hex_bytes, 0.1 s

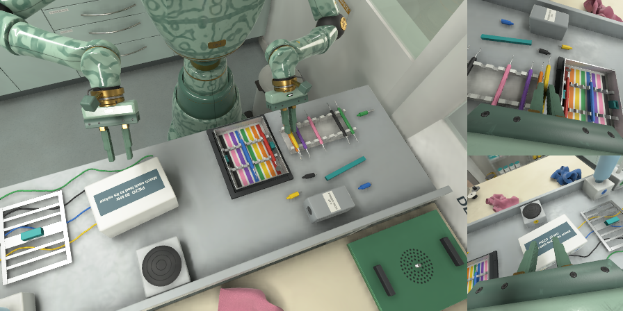R -225 682 320, 13 67 -73, -99 0 -17, 30. L 215 807 479, 23 74 -64, -94 0 -34, 8. Base. Camera 1760, 5 90 43, 100 -6 0

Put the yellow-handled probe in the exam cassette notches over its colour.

800800800800800800BAF7ED90D822800800800FED800800800
